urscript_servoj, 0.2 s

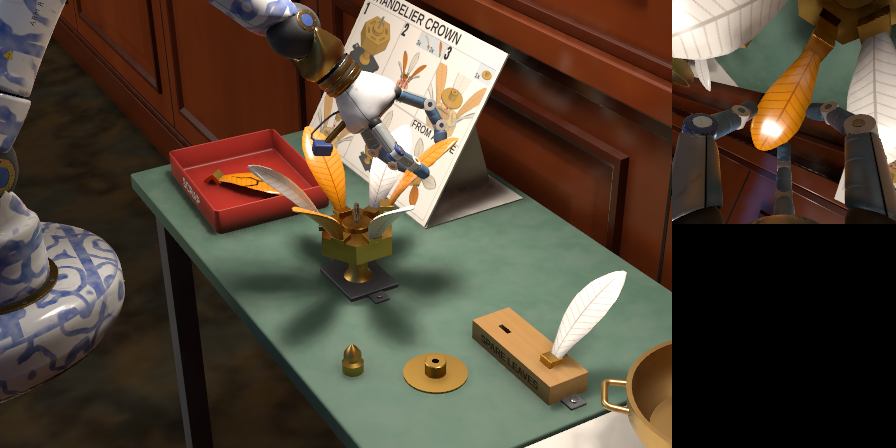R joints -30 31 -37 106 -28 13 -30, 649 -91 996, 57 -38 -73, 54 84 -2, 59, tips 0 -42 147, 32 18 146, -29 17 146. Torso joints 527. Base. Camera -54 -1323 1694, 36 79 -49, 90 -44 -4
servoj([-0.5201, 0.5492, -0.6527, 1.8536, -0.4831, 0.2231, -0.5208])
rq_move(150)
set_thumb([0.000, -0.042, 0.147])
set_index([0.032, 0.018, 0.146])
set_middle([-0.029, 0.017, 0.146])
set_torso([0.527])
set_base([0.000, 0.000, 0.0000])

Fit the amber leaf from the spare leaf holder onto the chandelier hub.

servoj([-0.5251, 0.5665, -0.6606, 1.8584, -0.4830, 0.2061, -0.5101])
rq_move(178)
set_thumb([0.000, -0.027, 0.144])
set_index([0.027, 0.008, 0.144])
set_middle([-0.026, 0.009, 0.144])
set_base([0.000, 0.000, -0.0001])
